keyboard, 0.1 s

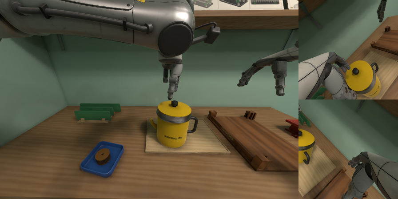R 432 119 381, 0 100 0, -24 0 97, 104, tips 9 -10 133, 25 112 135, 7 113 135, -11 113 131. L 86 125 350, 0 100 1, -27 1 -96, 66, tips 12 -10 134, 26 -92 135, 7 -92 135, -11 -43 71. Base. Head -14 24. Camera 411, 0 41 91, 100 0 0

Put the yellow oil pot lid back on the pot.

L> a7 s13 z3
